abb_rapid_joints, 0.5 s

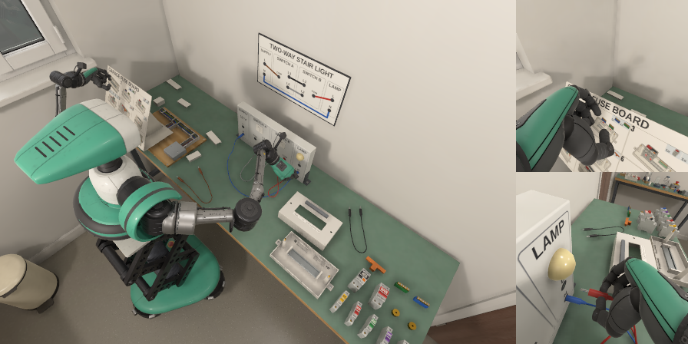R joints 75 43 -75 82 33 -99 138, 620 -335 110, 42 -4 -91, -9 -100 0, 1, tips 18 34 107, 19 55 109, 6 45 62, -10 43 56, -22 42 51. L joints -25 44 87 132 71 -91 52, 292 525 345, 57 -25 -78, -56 -81 -16, 13, tips 17 -27 106, 17 -67 107, 7 -43 74, -10 -40 66, -22 -39 60. Torso joints 290. Base. Camera -54 -719 1146, 45 39 -80, 68 -73 2
T_ROB_R: MoveAbsJ [75.4,42.8,-75.4,81.9,33.4,-98.7,137.9], vmax, fine, tool0;
T_ROB_R: g_MoveTo 1.0;
T_ROB_R: Set_thumb [17.5,34.1,106.5];
T_ROB_R: Set_index [18.8,55.4,108.8];
T_ROB_R: Set_middle [6.2,45.0,62.4];
T_ROB_R: Set_ring [-10.2,42.6,55.8];
T_ROB_R: Set_little [-21.9,41.7,50.9];
T_ROB_L: MoveAbsJ [-24.9,44.0,87.0,132.2,70.8,-90.7,52.3], vmax, fine, tool0;
T_ROB_L: g_MoveTo 13.2;
T_ROB_L: Set_thumb [16.9,-27.1,106.3];
T_ROB_L: Set_index [17.2,-67.5,107.4];
T_ROB_L: Set_middle [6.7,-43.2,73.9];
T_ROB_L: Set_ring [-10.1,-40.3,66.3];
T_ROB_L: Set_little [-21.5,-38.6,59.8];
Set_torso [290.3];
Set_base [0.0,0.0,0.0];

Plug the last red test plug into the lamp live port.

T_ROB_R: MoveAbsJ [75.7,40.5,-75.4,77.3,32.8,-96.2,135.9], vmax, fine, tool0;
T_ROB_R: g_MoveTo 0.0;
T_ROB_R: Set_thumb [18.2,41.0,103.5];
T_ROB_R: Set_index [19.9,48.6,105.0];
T_ROB_R: Set_middle [6.2,45.1,62.3];
T_ROB_R: Set_ring [-10.3,42.9,55.5];
T_ROB_R: Set_little [-21.2,40.8,51.5];
T_ROB_L: g_MoveTo 13.3;
T_ROB_L: Set_thumb [16.9,-26.9,105.8];
T_ROB_L: Set_index [17.4,-67.9,107.1];
T_ROB_L: Set_middle [6.7,-43.2,74.0];
T_ROB_L: Set_ring [-10.2,-40.3,65.6];
T_ROB_L: Set_little [-21.3,-38.6,59.8];
